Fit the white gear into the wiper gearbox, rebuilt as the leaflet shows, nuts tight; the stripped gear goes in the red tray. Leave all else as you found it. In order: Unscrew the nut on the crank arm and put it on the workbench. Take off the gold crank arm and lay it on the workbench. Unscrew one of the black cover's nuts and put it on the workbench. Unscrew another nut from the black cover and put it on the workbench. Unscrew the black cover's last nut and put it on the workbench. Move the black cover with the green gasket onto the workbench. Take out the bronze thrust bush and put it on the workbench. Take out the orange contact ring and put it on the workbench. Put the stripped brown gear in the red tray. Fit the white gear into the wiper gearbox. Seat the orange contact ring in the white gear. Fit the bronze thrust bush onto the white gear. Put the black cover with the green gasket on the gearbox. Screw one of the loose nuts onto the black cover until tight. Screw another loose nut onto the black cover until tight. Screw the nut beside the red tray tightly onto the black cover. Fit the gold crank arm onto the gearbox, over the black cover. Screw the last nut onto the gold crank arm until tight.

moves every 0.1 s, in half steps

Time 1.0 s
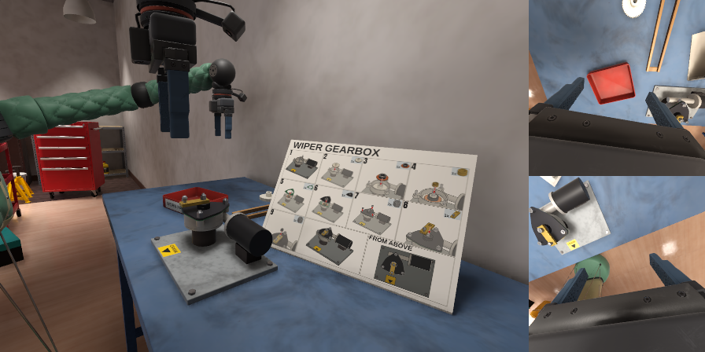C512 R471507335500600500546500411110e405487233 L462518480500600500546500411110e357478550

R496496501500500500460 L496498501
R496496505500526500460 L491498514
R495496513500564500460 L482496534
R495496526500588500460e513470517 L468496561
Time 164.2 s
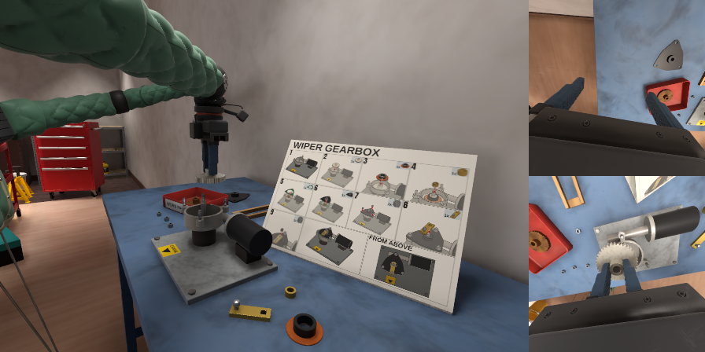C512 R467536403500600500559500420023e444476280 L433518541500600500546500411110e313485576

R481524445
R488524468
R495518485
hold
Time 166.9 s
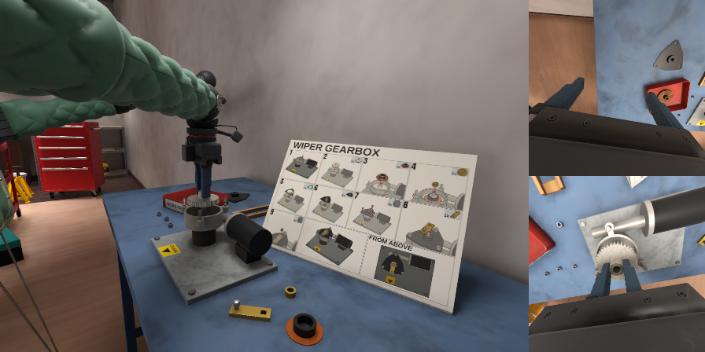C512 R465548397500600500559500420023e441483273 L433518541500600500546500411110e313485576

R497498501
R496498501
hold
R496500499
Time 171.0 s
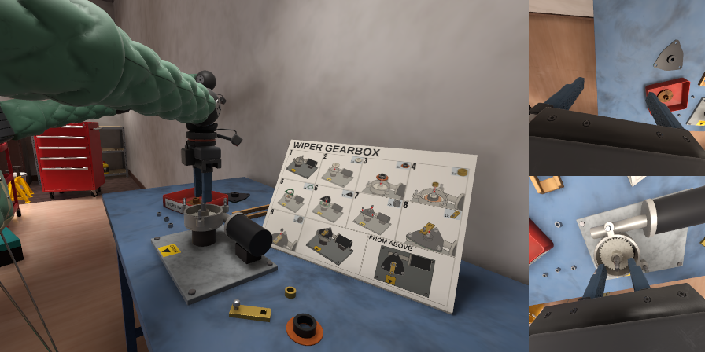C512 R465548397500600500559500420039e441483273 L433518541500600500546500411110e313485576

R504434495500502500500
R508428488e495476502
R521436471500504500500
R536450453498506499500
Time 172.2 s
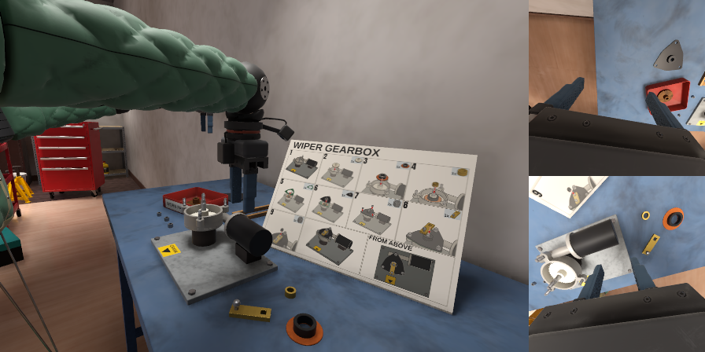C512 R493545363499600500550500414049e429491254 L433518541500600500546500411110e313485576

R559572430501506498500
R559574428499506497500e498524493
R559572428499506497500e501516498
R561570430501506498500
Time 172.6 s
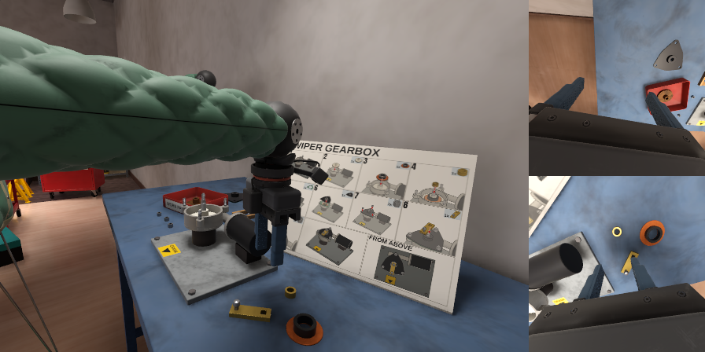C512 R507562347500600500546500411049e426497249 L433518541500600500546500411110e313485576

R556560431500506500500
R552544436498506499500
R539522454499506497500
R525504471501504498500
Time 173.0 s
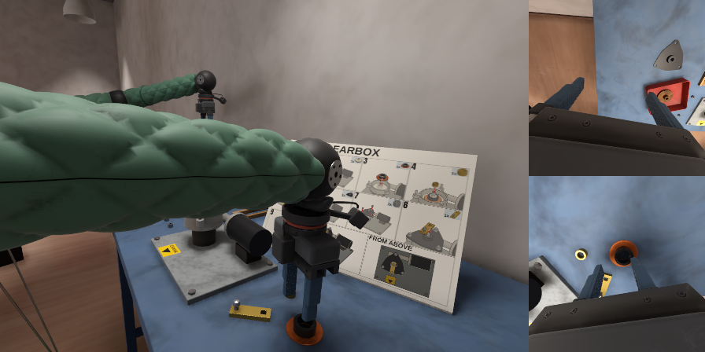C512 R518572335499600500543500410049e426501248 L434518541500600500546500411110e313485576

R510496484
hold
R497496501498502499500
hold
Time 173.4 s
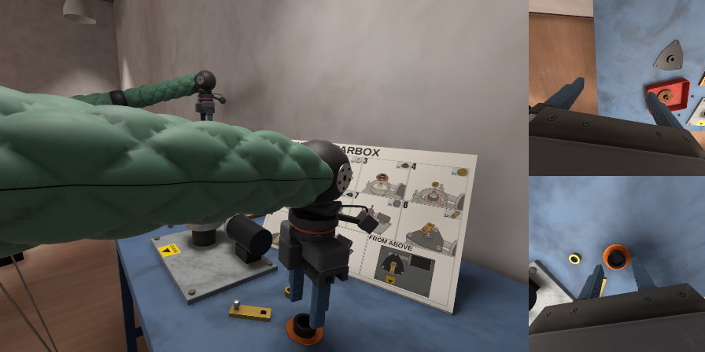C512 R520572332500600500541500409049e426501248 L433518541500600500546500411110e313485576

hold
R498514499
R498532499
R498532499e516502516
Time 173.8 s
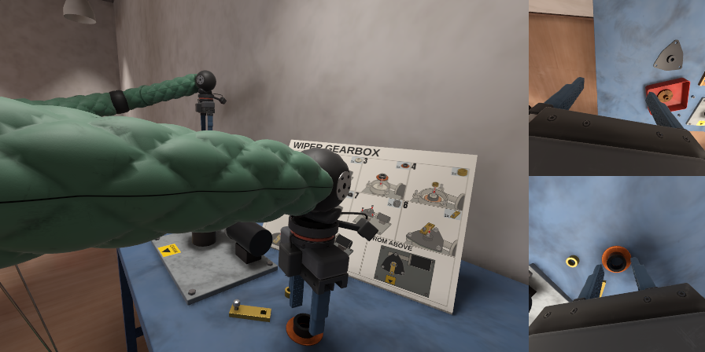C512 R520575332500600500541500409049e426502248 L433518541500600500546500411110e313485576

R497518501e514494515
R497506501e511496512
hold
R497494501
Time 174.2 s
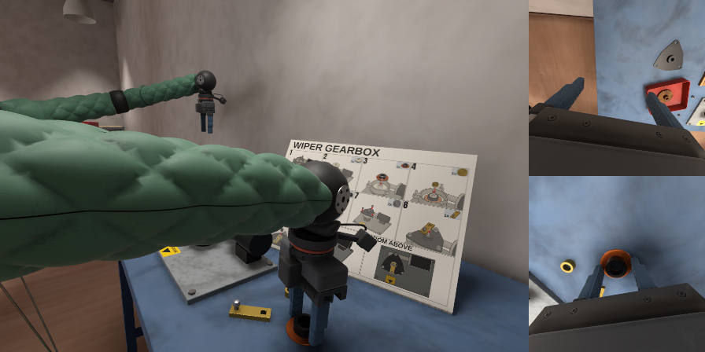C512 R520579332500600500541500409049e426502249 L433518541500600500546500411110e313485576

R497496501500500500479
hold
hold
hold
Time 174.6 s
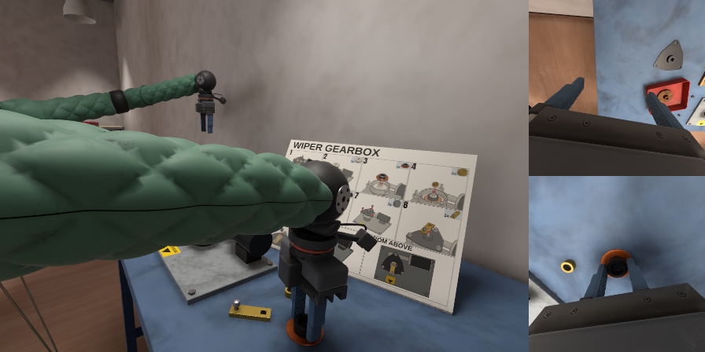C512 R520579332500600500541500409035e426502249 L433518541500600500546500411110e313485576

hold
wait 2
R496496501501500498490
R496494501
hold
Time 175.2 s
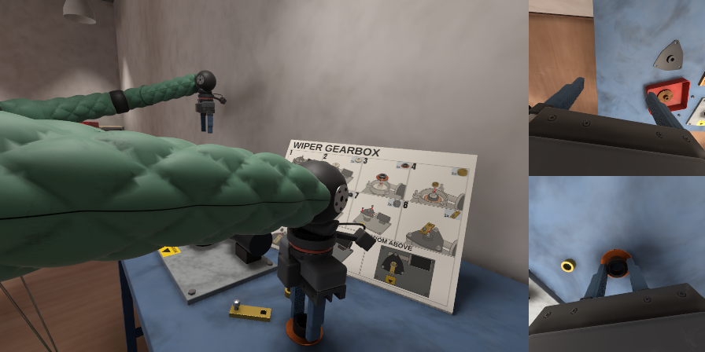C512 R520579332500600500541500409035e426502248 L433518541500600500546500411110e313485576

hold
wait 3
R497476501
R494454504500498500500
R484434516500496500500
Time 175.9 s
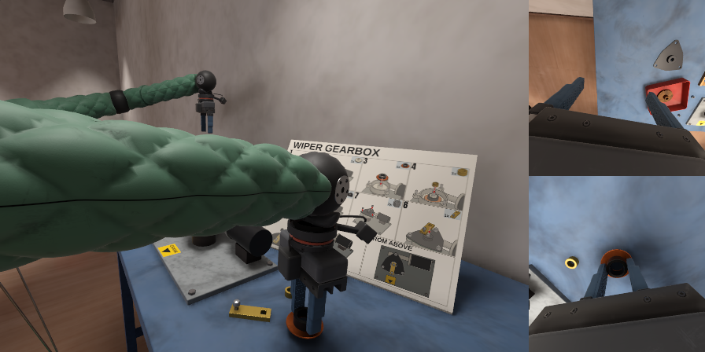C512 R520575332500600500542500409035e426501248 L434518541500600500546500411110e313485576

R473424529500496500500
R458418547499494502500
R447420560499494502500e514472520
R437420569500494500500e515466522
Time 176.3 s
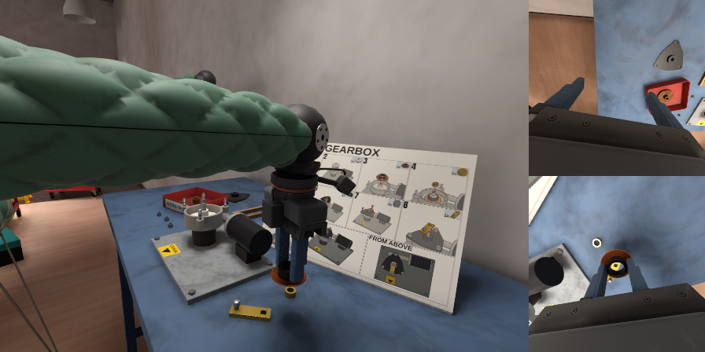C512 R512559341500600500545500411035e425497248 L433518541500600500546500411110e313485576

R434418574500494500500
R434418574500494500500
R434420574499494502500
R433420576499494502500
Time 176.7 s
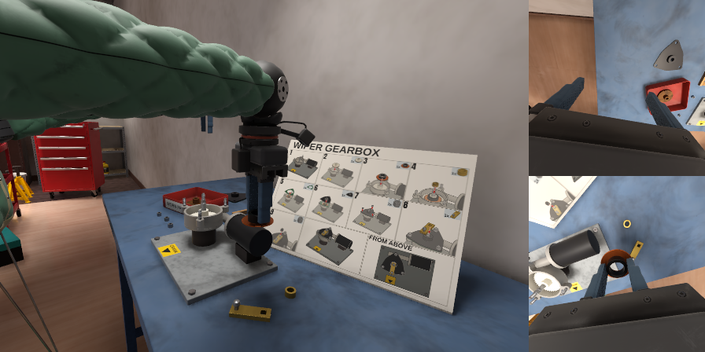C512 R498542357501600500549499413035e428491252 L433518541500600500546500411110e313485576

R435426575500494500500e526460541
R436440573502494501500e525460543
R432458573501494503500e528466546
R431478575499494502500e531474549
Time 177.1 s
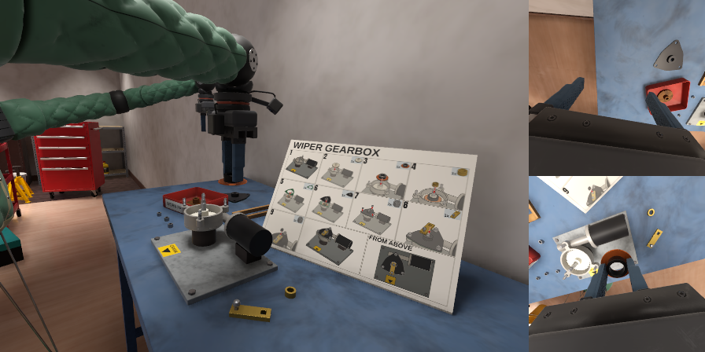C512 R487530371500600500552500415035e431484258 L433518541500600500546500411110e313485576

R435492575500494500500e531478549
R435496575500494500500e532478554
R437498571500494500500e531476556
R444504563502494501500e529484550
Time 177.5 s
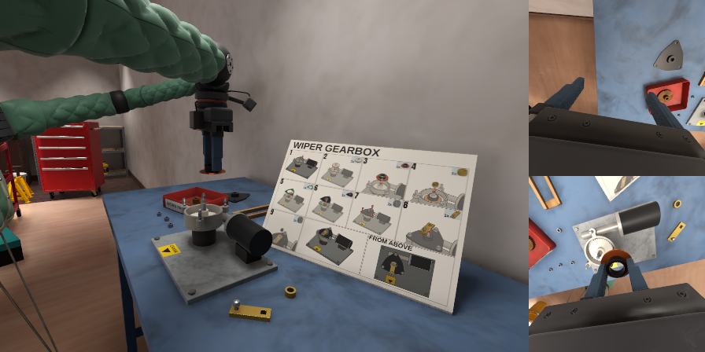C512 R471529389500600499557499418035e437479268 L433518541500600500546500411110e313485576

R452512551502494501500e526492545
R470534530e520502533
R485554512500498500500
R495568502
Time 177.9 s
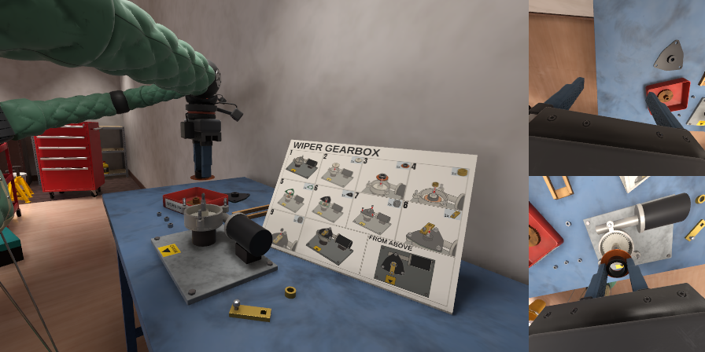C512 R465536397500600500559500419035e440478273 L433518541500600500546500411110e313485576

R497572501
R498560499
R496546499e511516510
R498528499e509506512
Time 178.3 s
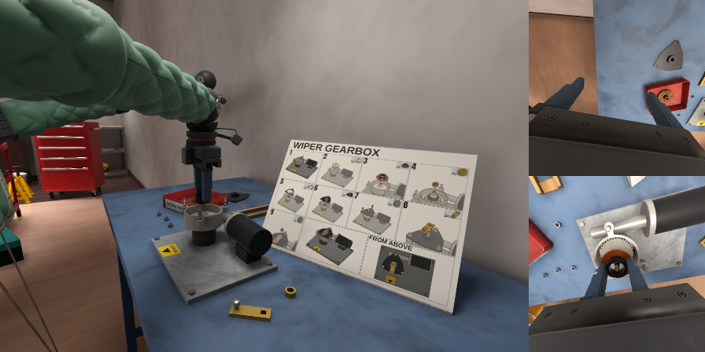C512 R465549397500600500559500419035e442484273 L433518541500600500546500411110e313485576

R498516499
R498506499
hold
hold
hold
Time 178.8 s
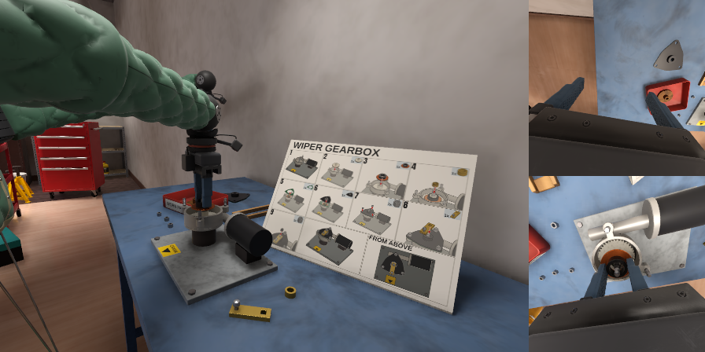C512 R465553397500600500559500419035e442484273 L433518541500600500546500411110e313485576

hold
R497500501
R497502501
R498504499
R498504499
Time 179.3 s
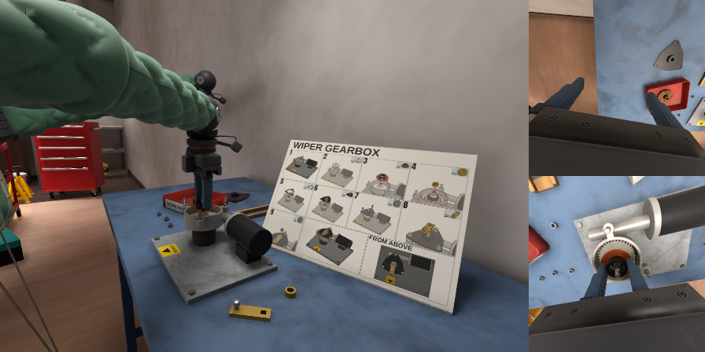C512 R465554397500600500559500419035e442485273 L433518541500600500546500411110e313485576

R498502499
R497500501
R497500501
hold
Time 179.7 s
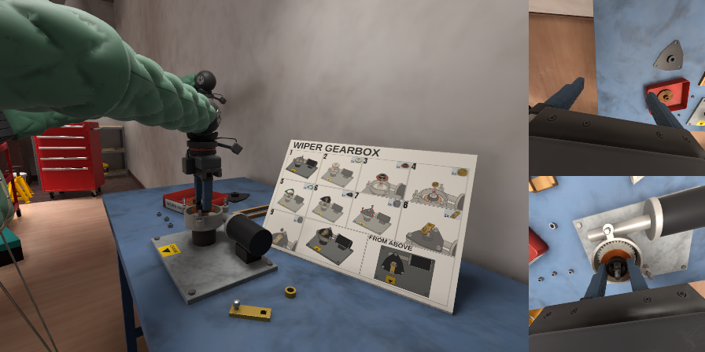C512 R465555397500600500559500419035e442485273 L433518541500600500546500411110e313485576

hold
R496498501
hold
R496498499
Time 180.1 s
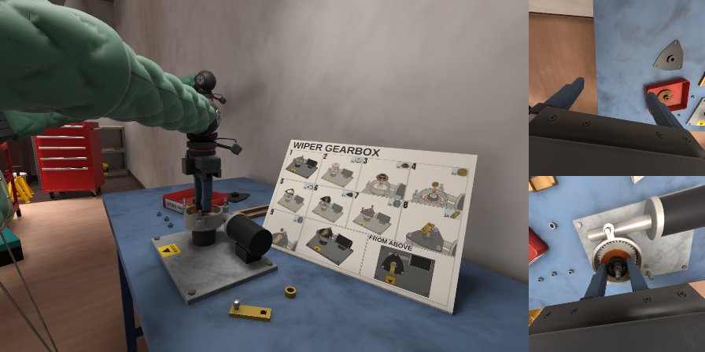C512 R465555397500600500559500419035e442485274 L433518541500600500546500411110e313485576

R497498497
hold
R499498497
R501498498
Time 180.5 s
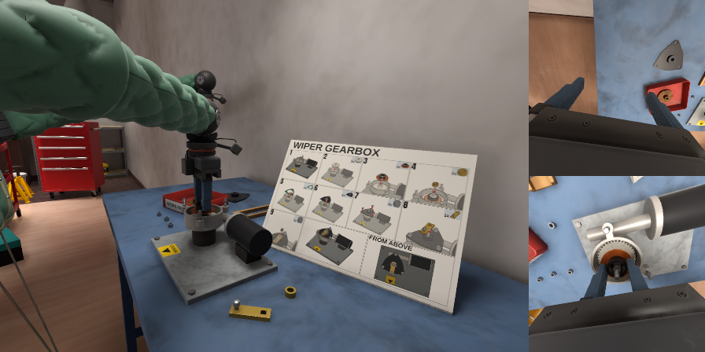C512 R465555397500600500559500419035e442485273 L433518541500600500546500411110e313485576

R500498500
R499498502
R497502501
R496504501
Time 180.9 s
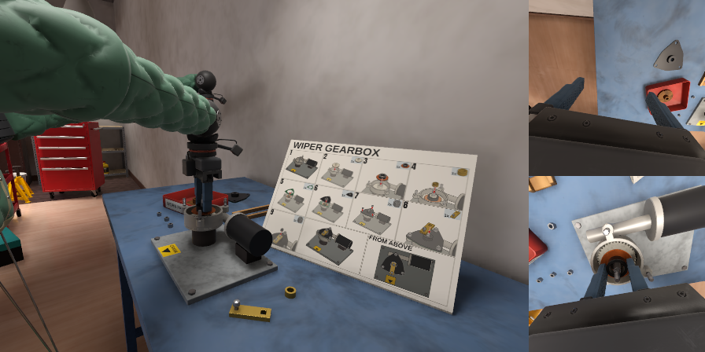C512 R465556397500600500559500419035e442485273 L433518541500600500546500411110e313485576

R496506499
R498508499
R498508499
R498508499
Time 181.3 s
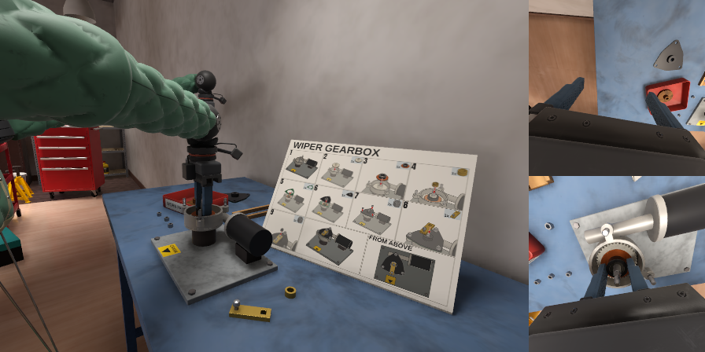C512 R465558397500600500559500419035e443486273 L433518541500600500546500411110e313485576

R497508501
hold
R498498499500500500514
hold
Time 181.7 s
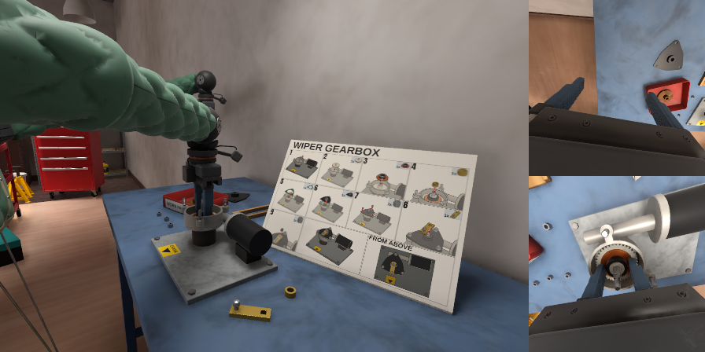C512 R465560397500600500559500419049e443487274 L433518541500600500546500411110e313485576

hold
hold
R497496501
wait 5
R499498497
hold
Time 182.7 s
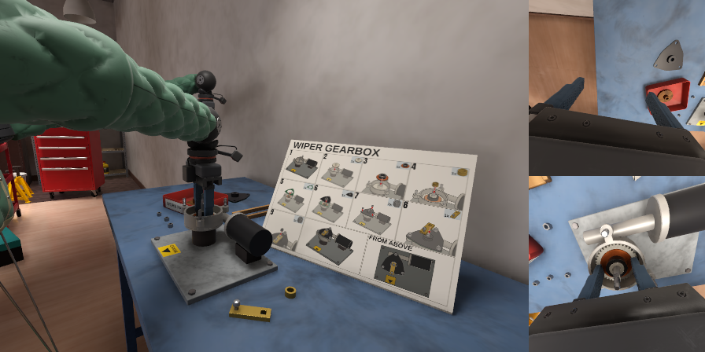C512 R465560397500600500559500419049e443487273 L433518541500600500546500411110e313485576

hold
R496494501
R496480501
R498462499e502486507
R498450499e501482509
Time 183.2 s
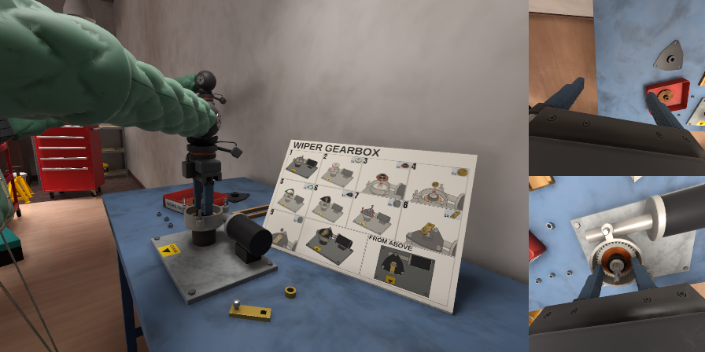C512 R465557397500600500559500419049e442486273 L433518541500600500546500411110e313485576

R498446499e501482509
R497444501e501482509
R498440499500500500485e501482509
R506430494e498480506
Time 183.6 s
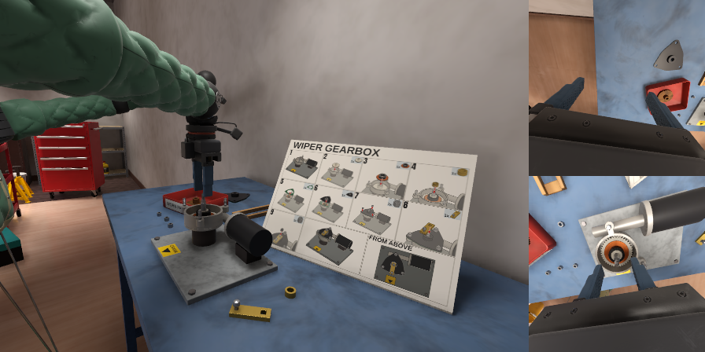C512 R465544397500600500559500420049e441481273 L433518541500600500546500411110e313485576

R517424483500502500500e494480500
R535422468e491486490
R551430452500502500500e488492485
R565454442500502500500
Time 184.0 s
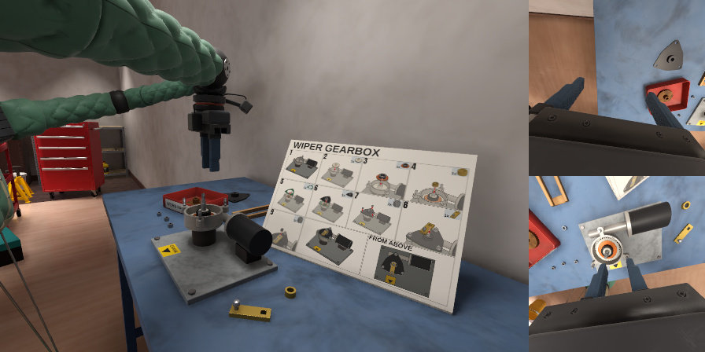C512 R472528390500600500558500419034e437478268 L433518541500600500546500411110e313485576

R571486436500502500500
R574524435500504500500
R571554436e497530484
R574570435498502499500e498530487
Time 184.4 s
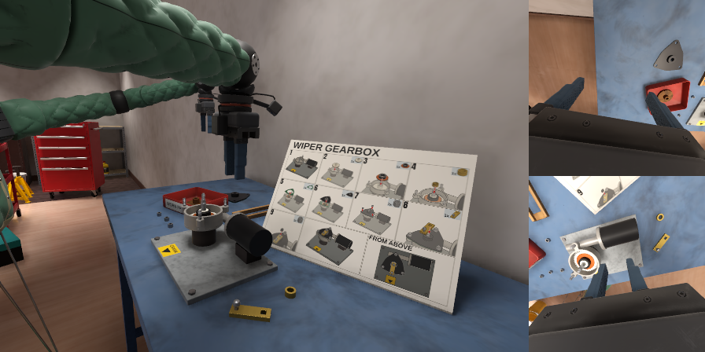C512 R489533376499600500557501418034e434484262 L433518541500600500546500411110e313485576

R571572436499502497500e500530489
R572578434499504497500
R571574438
R568576439501502498500
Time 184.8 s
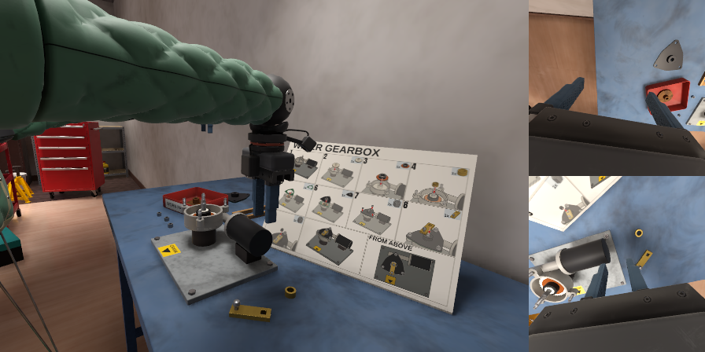C512 R505550362500600500555500416034e432491257 L433518541500600500546500411110e313485576

R562576445501502498500
R546576459e514520514
R528570476499502497500e517512519
R512558489
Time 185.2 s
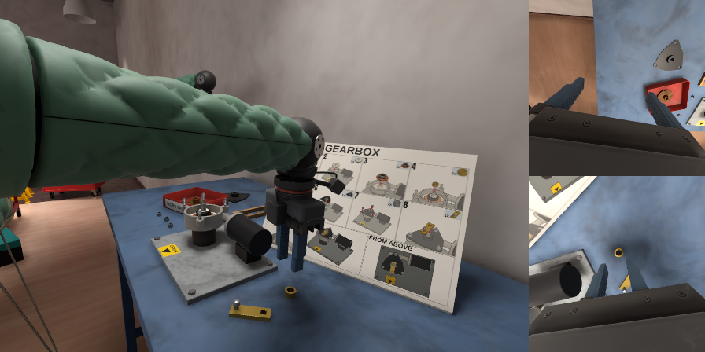C512 R516567352500600500554500416034e433496257 L433518541500600500546500411110e313485576

R501540498501502498500
R496522501
R497504501500500500500
R497496501
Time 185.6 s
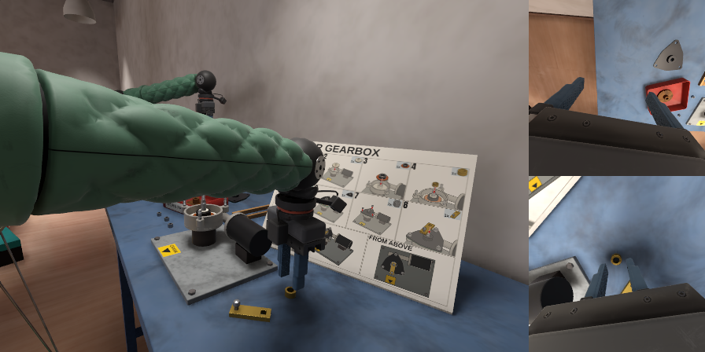C512 R516573352500600500553500415034e433498257 L433518541500600500546500411110e313485576

hold
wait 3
R497494503
hold
hold
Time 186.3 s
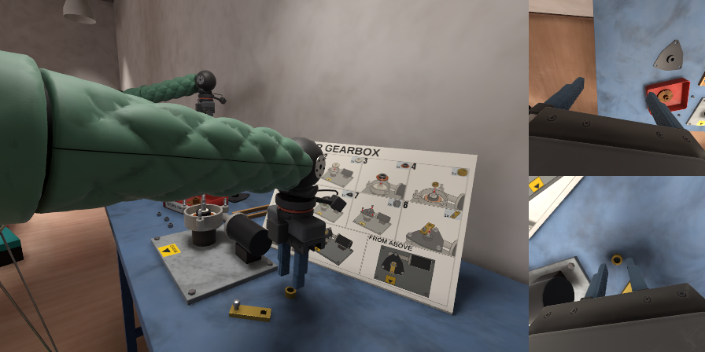C512 R516573352500600500553500415034e433498257 L433518541500600500546500411110e313485576

hold
R498516499
R498532499
R497532501
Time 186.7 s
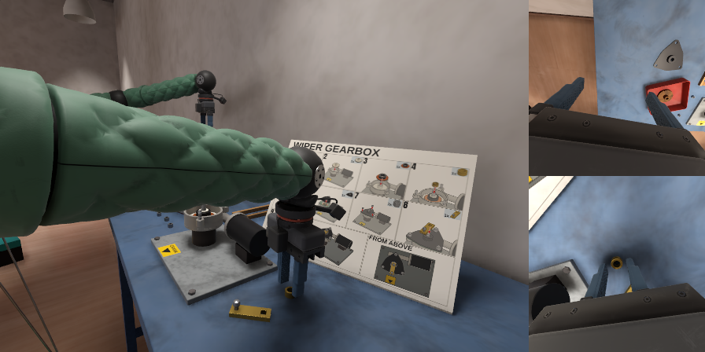C512 R516578352500600500553500415034e434499257 L433518541500600500546500411110e313485576

R499520502
R497508501
hold
hold
R498496499500500500479
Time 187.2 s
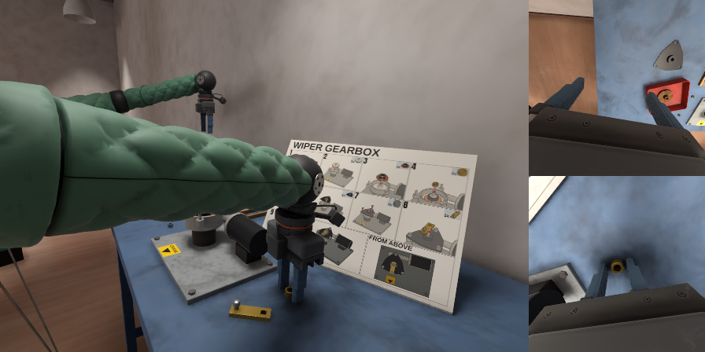C512 R516580352500600500553500415034e434500258 L433518541500600500546500411110e313485576

hold
hold
hold
hold
hold
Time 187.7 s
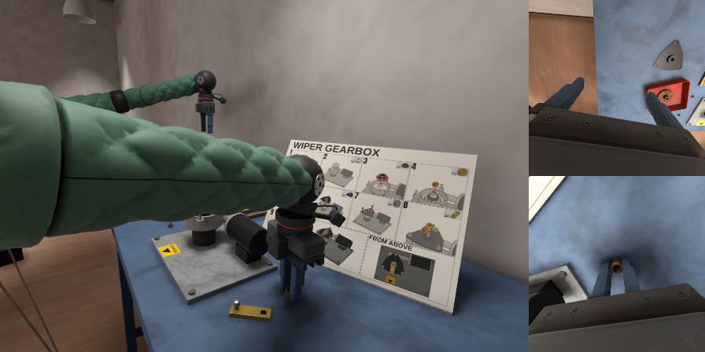C512 R516580352500600500553500415020e434500258 L433518541500600500546500411110e313485576

R497476501
R497454501500500500490
R495436502e505478510
R489424507
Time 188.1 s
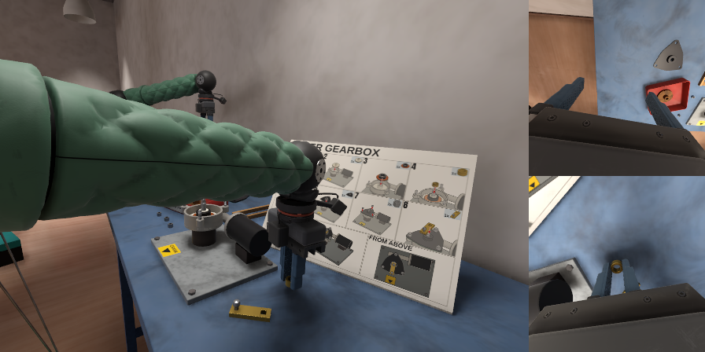C512 R516572352500600500553500415020e433498257 L433518541500600500546500411110e313485576

R474420520
R458418534500498500500
R443420548
R431422558500496500500e513470524
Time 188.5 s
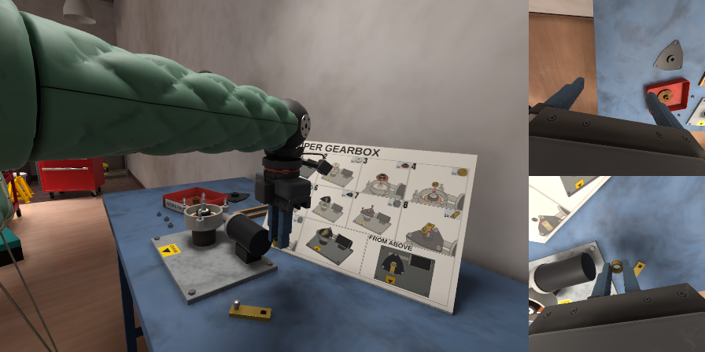C512 R508556359500600500554500416020e432494257 L433518541500600500546500411110e313485576

R427426561e514466526
R425432563499498502500e517472529
R422452564499498502500e518474532
R425474563500496500500
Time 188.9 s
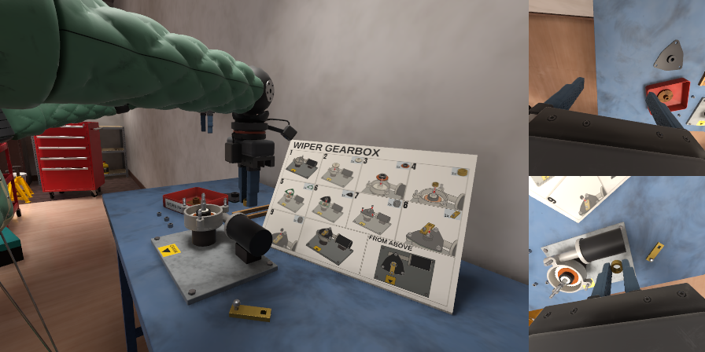C512 R493542373500600500556500417020e434487260 L433518541500600500546500411110e313485576

R425488563
R424494565
R425496563501498503500e525482543
R425498563499496502500e526480545
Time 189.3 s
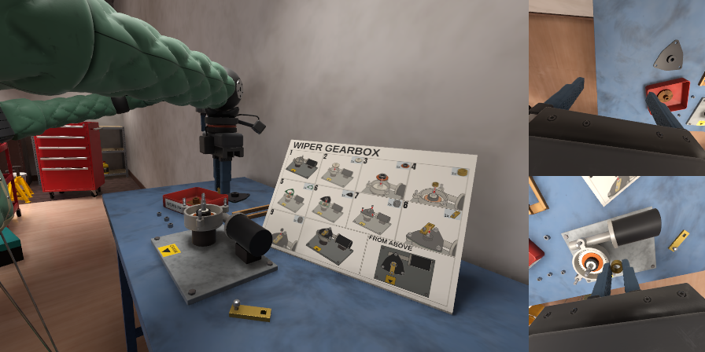C512 R477541387500600500557500418020e437484266 L433518541500600500546500411110e313485576

R435498553500496500500e525484545
R446498545e522488540
R462500529e517494529
R479506516502498501500e513498524
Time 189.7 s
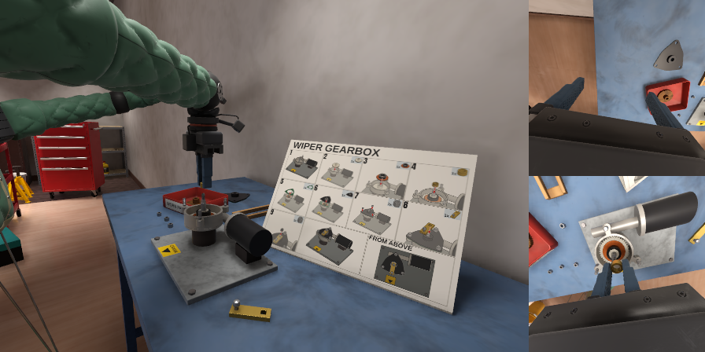C512 R466541396500600500559499419020e440481272 L433518541500600500546500411110e313485576

R492510506e510504514
R496512499
hold
R498500499
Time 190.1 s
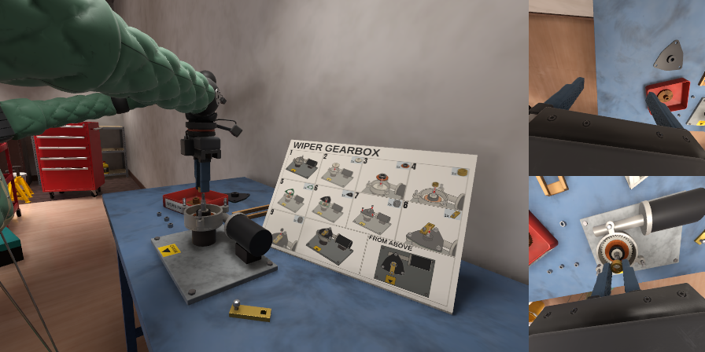C512 R465544397500600500559500420020e441482272 L433518541500600500546500411110e313485576

hold
hold
R498498499
R498500499
R498502499
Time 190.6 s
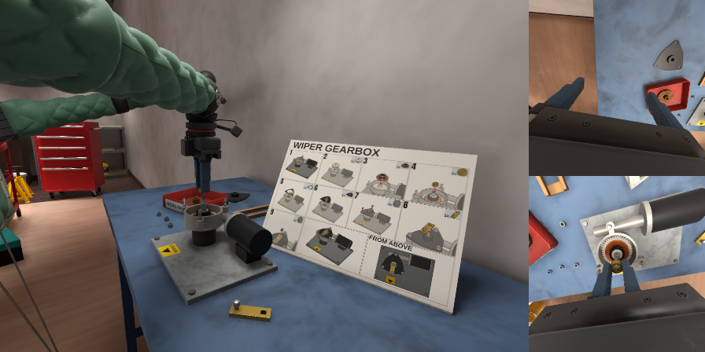C512 R465545397500600500559500420020e441482272 L433518541500600500546500411110e313485576

R498506499
R498508499
R498508499
R498508499
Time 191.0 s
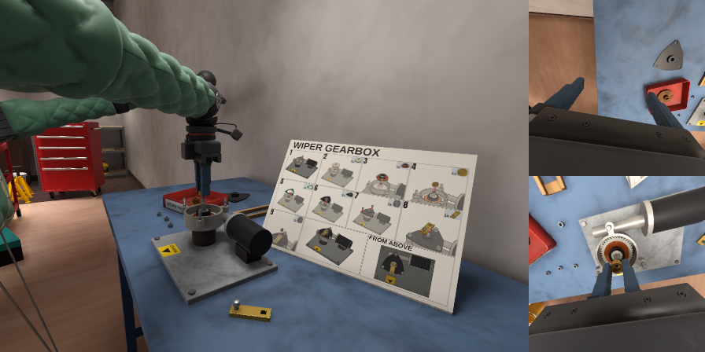C512 R465547397500600500559500420020e441483272 L433518541500600500546500411110e313485576

R498508499
R498508499
R497508501
R497508501
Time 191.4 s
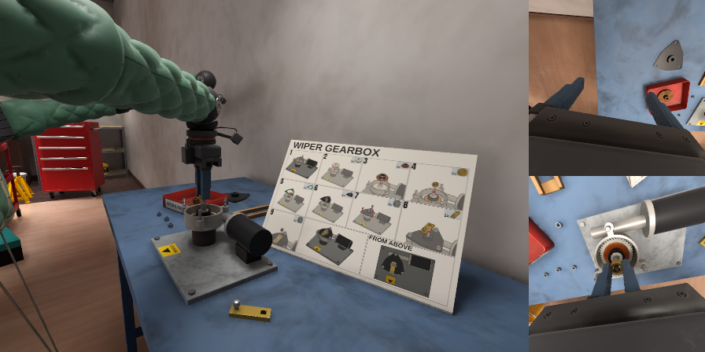C512 R465549397500600500559500420020e441484273 L433518541500600500546500411110e313485576

R498508499
R498506499
R498502499
R497500501
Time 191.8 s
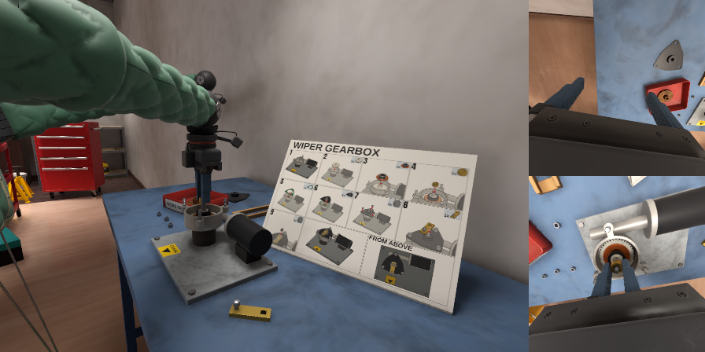C512 R465551397500600500559500420020e442484273 L433518541500600500546500411110e313485576

hold
R496498501
hold
R497498497
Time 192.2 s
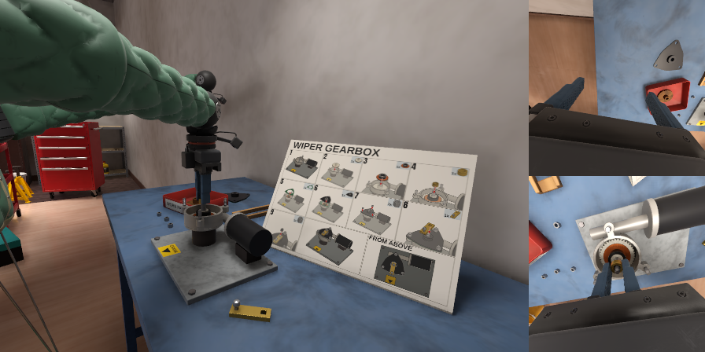C512 R465551397500600500559500420020e442485273 L433518541500600500546500411110e313485576

R499498497
hold
R500500500
hold
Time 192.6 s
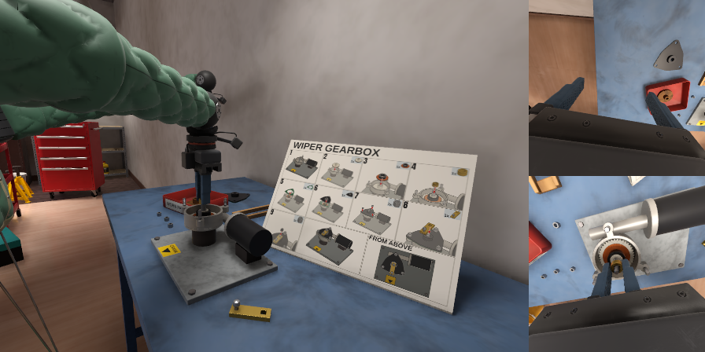C512 R465552397500600500559500420020e442485272 L433518541500600500546500411110e313485576

R497502501
R497506501
R496508499
R496508499
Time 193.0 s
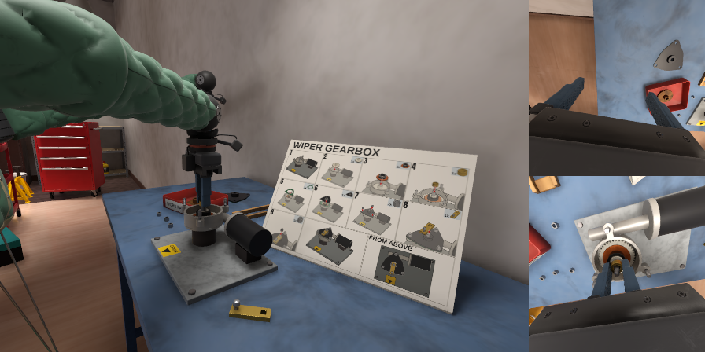C512 R465553397500600500559500420020e442485273 L433518541500600500546500411110e313485576

R497508501
R497508501
R498508499e507498515
R498504499
